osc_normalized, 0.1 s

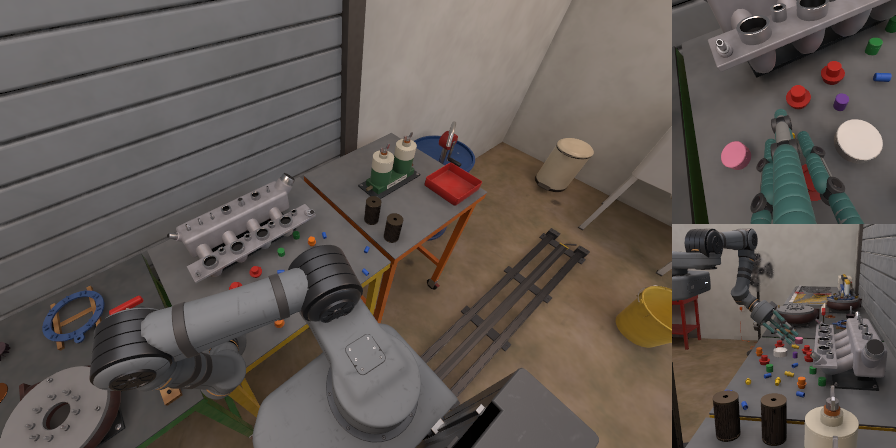R 506 142 887, 79 -21 -58, 6 -91 41, 35. Base. Camera 1 121 1718, 52 -40 -76, -61 -79 0

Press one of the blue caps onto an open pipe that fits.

[0.000, 0.000, 0.000, 0.000, 0.000, 0.000, 0.46, 0.000, 0.000, 0.000]
